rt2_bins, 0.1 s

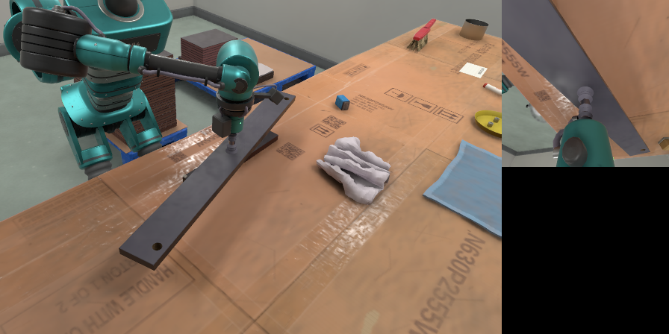R 488 25 75, 0 0 -100, 100 7 0, 0. Camera 953 -362 522, -56 54 -63, 64 77 9

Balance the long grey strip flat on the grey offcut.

0 122 134 127 128 128 116 255
